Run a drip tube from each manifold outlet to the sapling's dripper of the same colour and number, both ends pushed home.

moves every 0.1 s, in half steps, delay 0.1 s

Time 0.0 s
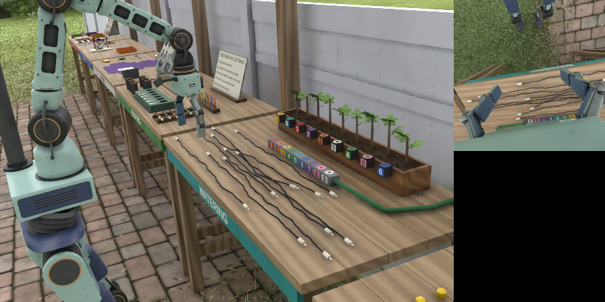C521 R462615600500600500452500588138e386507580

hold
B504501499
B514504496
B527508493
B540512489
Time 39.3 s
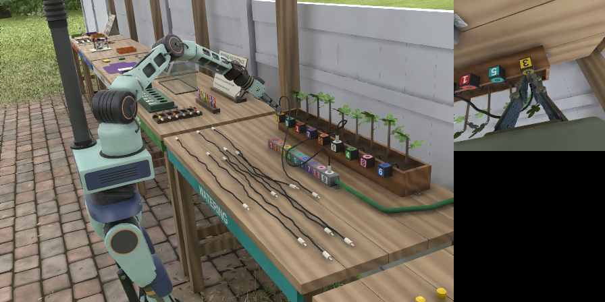C521 R539651766565571528461500592010e439565689

R494546494495502509500
R494552494493502510500
R494560492
R494566492492502512500
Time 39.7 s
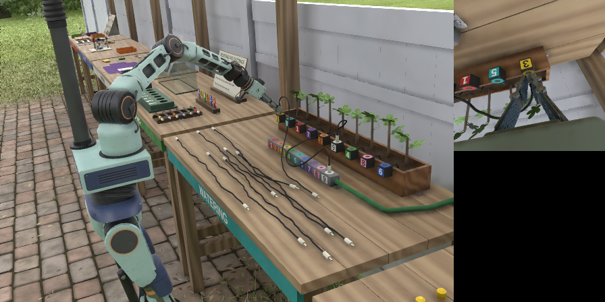C521 R539651766565571528461501592010e439566689

R493566489491502514500
R493574489
hold
R493566489
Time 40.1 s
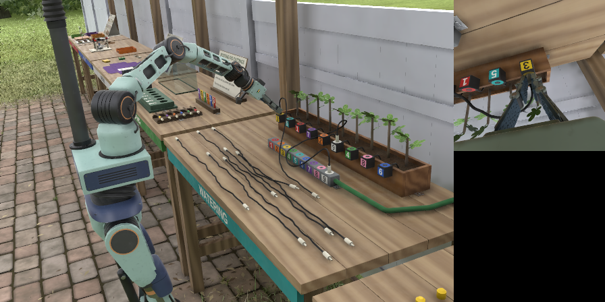C521 R539652766565571527461500592011e440568689

R497530495496500505500
R501502498501500498500
R500494500
hold
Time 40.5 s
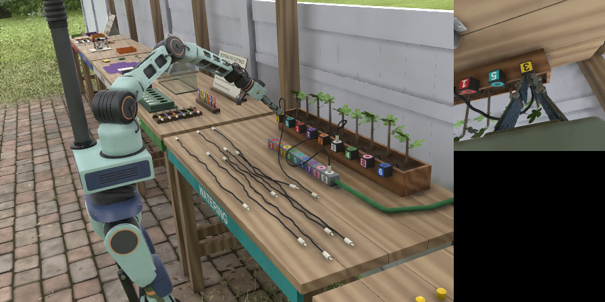C521 R539653766565571528461500592010e439566689

R500494500501500498500
hold
hold
hold
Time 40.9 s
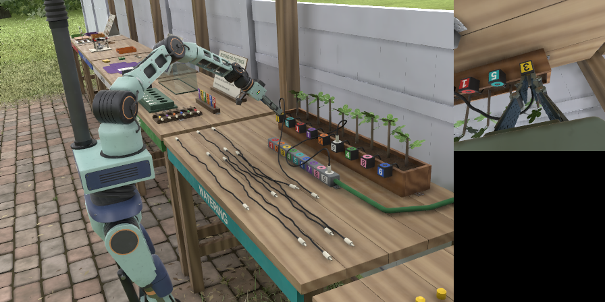C521 R539653766564571527461500592010e439566689

hold
hold
hold
hold
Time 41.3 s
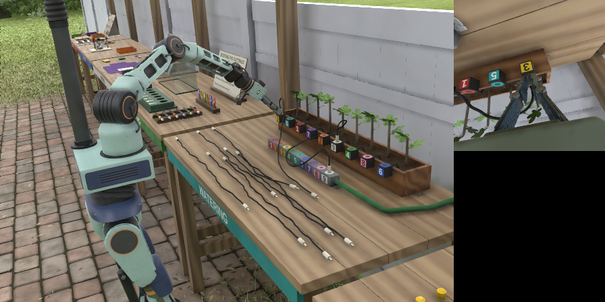C521 R539653766564571527461500592010e439566689

hold
hold
hold
hold
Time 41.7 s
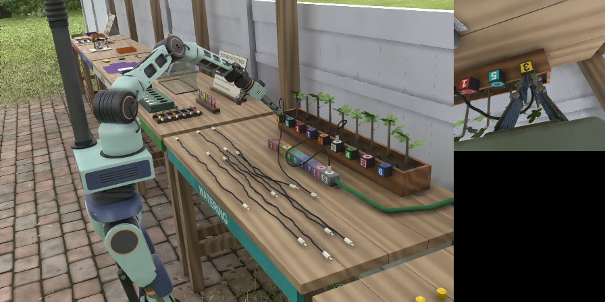C521 R539653766564572527461500592010e439566689

hold
hold
R500494500501500498513
hold
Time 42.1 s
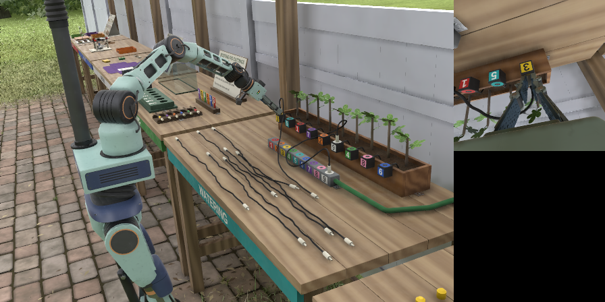C521 R539653766564572527461500592010e439566689

hold
hold
R496502499
R483486493
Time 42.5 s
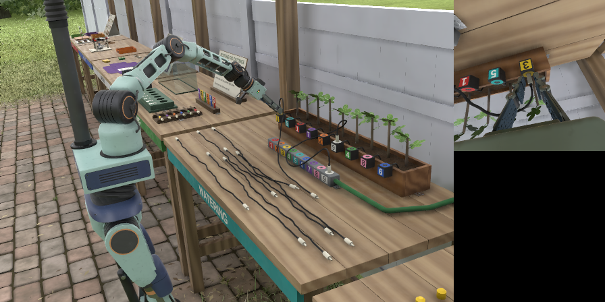C521 R539652766565571528461500592024e439566689

R469468486
R457454476497498501500
R454448466491494503500
R460452460483488507500
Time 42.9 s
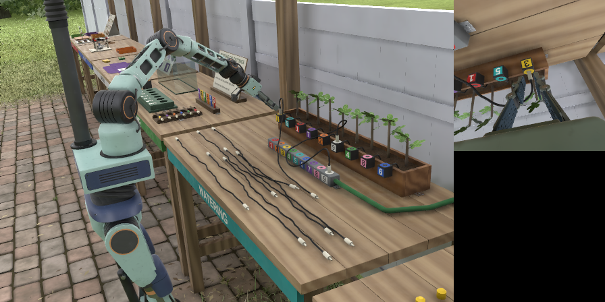C521 R534646763565571528460501592024e433557688

R468460456475482511500
R477466448471478512500
R479468443470478514500
R483472436470478514500
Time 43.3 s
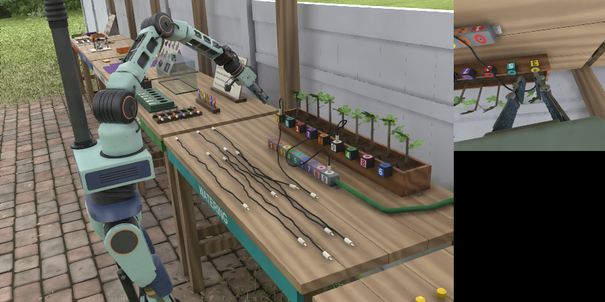C521 R526637754557579524449512585024e434543679

R489476429471478512500
R493484422471478512500
R497486419470480514500
R501490412470480514500
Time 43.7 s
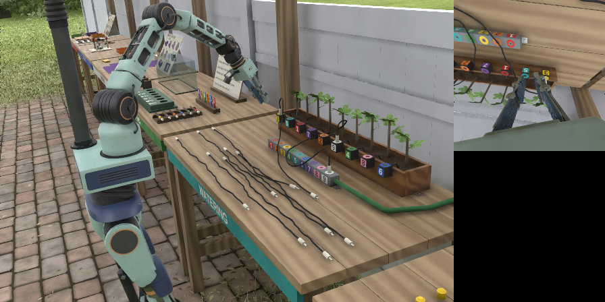C521 R523631739547587514434524571024e438534668

R505496407471478512500
R507500401471478512500
R512502399471480512500
R515508395470480514500
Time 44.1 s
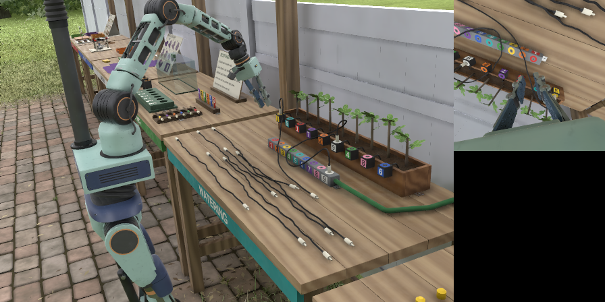C521 R524630719538592502422531554024e442529660

R517512394471480512500
R520516393471480512500
R520518397474480510500
R522522398474480510500
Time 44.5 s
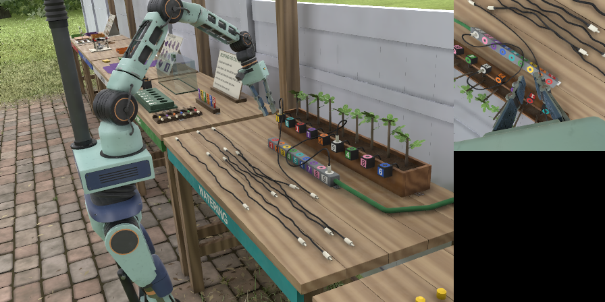C521 R528632696531594487412533534024e447527653

R525522397474482510500
R524526399474482510500
R525528401474482510500
R527530402474480510500
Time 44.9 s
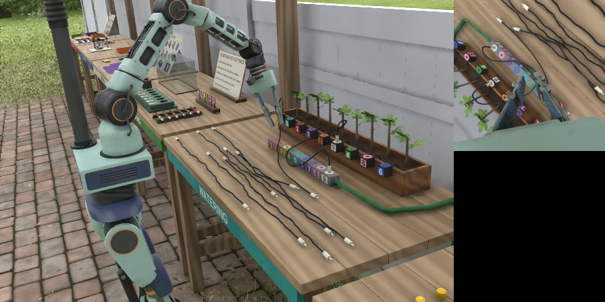C521 R533637674526593473406531514024e452528649

R527534404474480509500
R527538404474480509500
R527540408474480510500
R529546409474480510500
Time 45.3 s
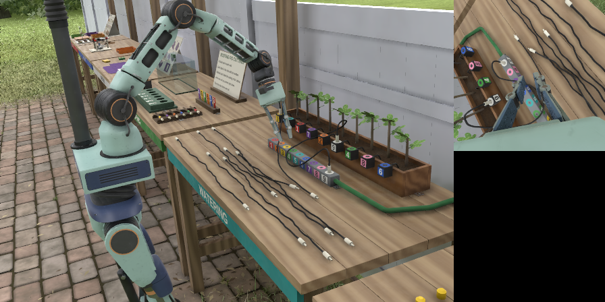C521 R539645653525588460403524494024e458532648

R529548415472480510500
R526550420472480510500
R525550428472478510500
R522552438472478510500
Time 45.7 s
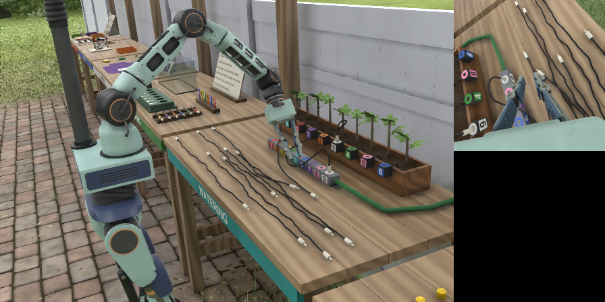C521 R544654636524581447404515478024e466541649

R518552449474480510500
R514546464483486507500
R509534478493494502500
R504518489
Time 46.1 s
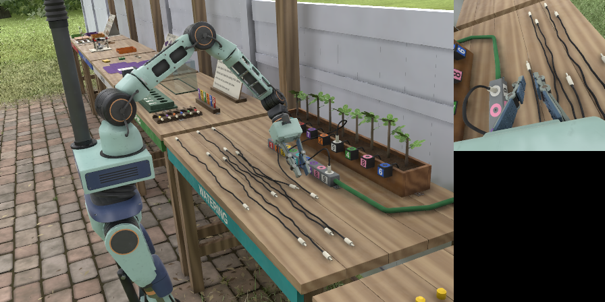C521 R549666622527571435408500461024e472552652

hold
hold
hold
hold
R504504487500498500497
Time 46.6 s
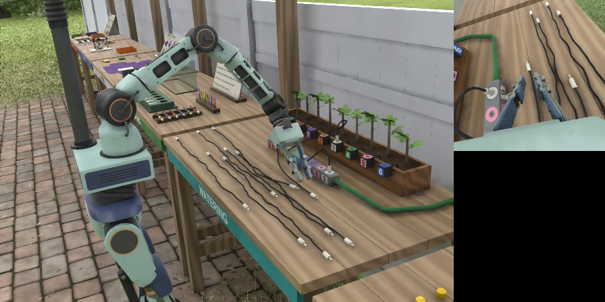C521 R550668621528571435408500461024e473554652

R512508470500496500500
R517516455500494500500
R518522451500492500500
R515526459500492500500
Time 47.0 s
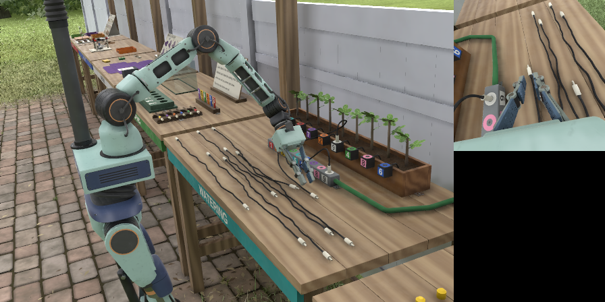C521 R552670615529571436409500458021e474555650

R511526472
R507522485
R502520492
hold
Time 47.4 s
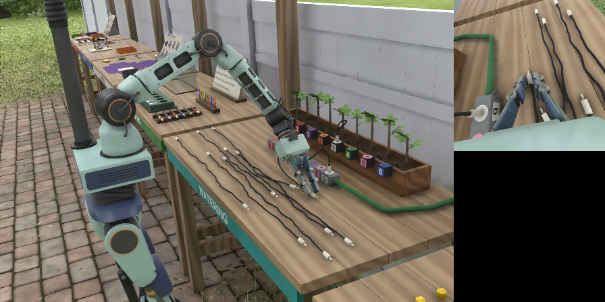C521 R554676608531571437411500455021e477558649

R499504502
hold
R499502502500500500480
hold
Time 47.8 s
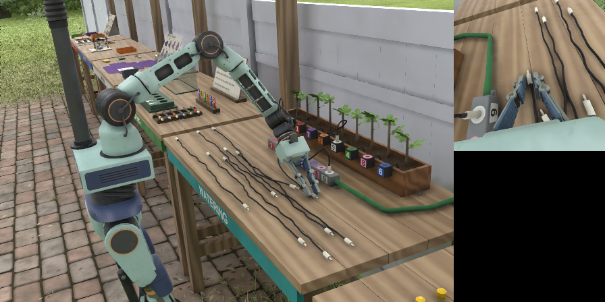C521 R554677608532571437411500455021e477559649

hold
hold
hold
hold
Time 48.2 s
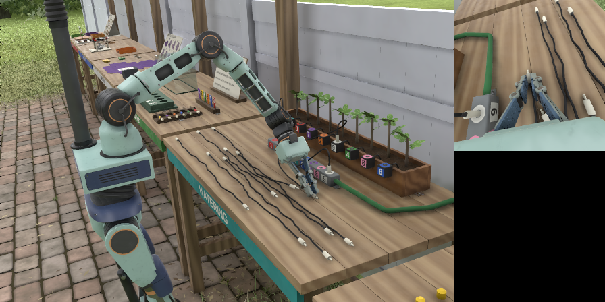C521 R554677608532571437411500455011e477559649

hold
hold
R501488504507504498500
R501476509512510495500
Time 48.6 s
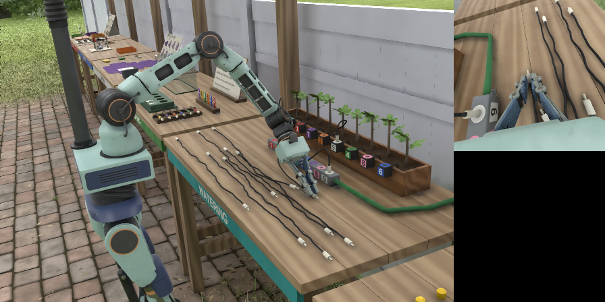C521 R554677608532571437411500455010e477559649

R500462515519516493500
R497458522526520491500
R493454527528522490500
R492452533528522490500
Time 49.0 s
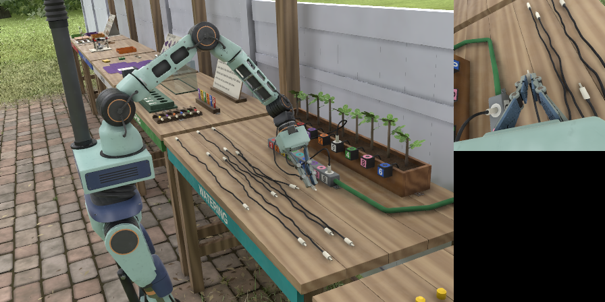C521 R554669612529579445406512468010e475551644

R488454536528522490500
R487454540528522490500
R485454546528522490500
R484456550528522490500
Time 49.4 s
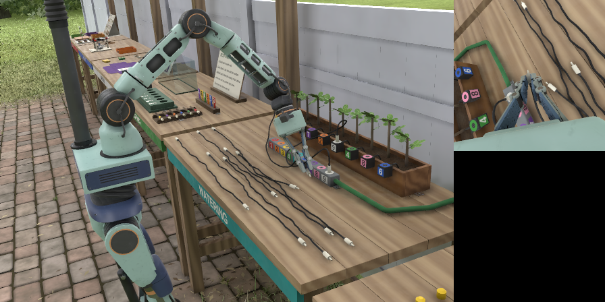C521 R552660619528586457404523485010e470539638

R481458553528522490500
R480460555528522492500
R480462557528522492500
R479464560528522490500
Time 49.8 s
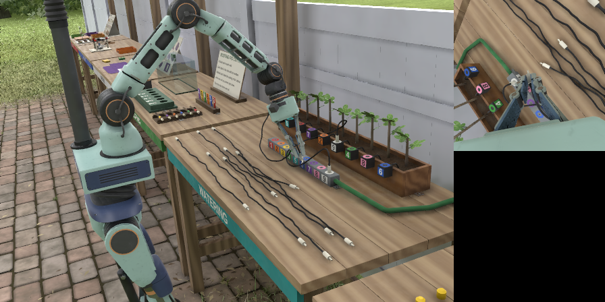C521 R547650632528592473406532509010e463530634

R475468564528522490500
R477470566528522490500
R477476566528522490500
R477478566528522490500
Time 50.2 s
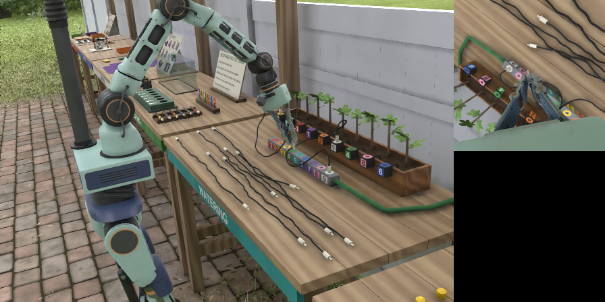C521 R542642646533594487412535532010e455523632

R479482567528522490500
R480486567528522490500
R480492567528520490500
R481496565528520490500
